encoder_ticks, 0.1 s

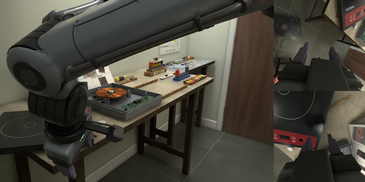R joints 65 31 -87 70 -73 -16 98, 529 -224 902, 0 0 -100, 48 -88 0, 50. L joints 44 57 -71 92 -57 6 89, 423 242 901, -2 -53 -85, -42 -77 48, 65. Torso joints 556. Base. Camera 357 682 1195, -14 -94 -30, -99 14 2
2793,2404,1057,2849,1214,1864,3158,50,2549,2694,1242,3090,1403,2112,3057,65,556,0,0,2048

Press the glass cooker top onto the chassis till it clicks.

2818,2389,1027,2803,1228,1899,2965,83,2626,2597,1205,3058,1347,2011,2976,94,556,0,0,2048
